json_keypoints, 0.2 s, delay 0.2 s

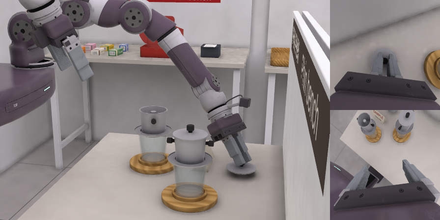R 311 -119 328, 27 34 -90, 73 -69 -5, 94. L 677 125 43, 49 -35 -80, -59 -81 -1, 17. Base. Camera 684 -1040 521, -18 94 -28, 98 19 0
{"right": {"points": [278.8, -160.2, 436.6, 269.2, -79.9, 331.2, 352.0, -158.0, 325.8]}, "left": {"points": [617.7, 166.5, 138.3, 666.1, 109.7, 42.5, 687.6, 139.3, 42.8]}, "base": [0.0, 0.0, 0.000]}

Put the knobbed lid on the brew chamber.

{"right": {"points": [278.1, -160.1, 436.7, 268.8, -79.9, 331.2, 351.6, -158.1, 326.0]}, "left": {"points": [603.0, 170.5, 217.3, 656.2, 120.4, 121.5, 668.0, 136.6, 121.7]}, "base": [-0.2, -0.1, 0.000]}
